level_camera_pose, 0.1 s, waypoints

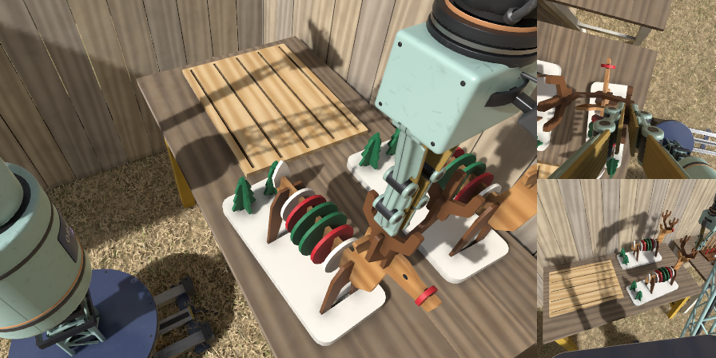R 165 398 284, -4 100 -3, -84 -5 -54, 7. Base. Camera 875, 1 76 65, 100 -1 0
R541600321496600497416495446007 B500500500

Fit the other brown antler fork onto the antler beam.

R540601320499600499416499446000
